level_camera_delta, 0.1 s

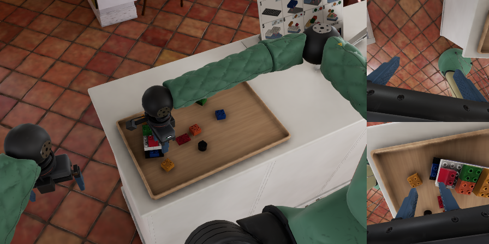R -64 935 617, 0 100 0, -51 0 86, 43. L -309 802 387, 0 100 0, 97 0 26, 110. Base. Camera 1033, 1 80 60, 100 -1 0

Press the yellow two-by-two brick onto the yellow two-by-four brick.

R515517477499482500500 L500501500500500500500 B500500500
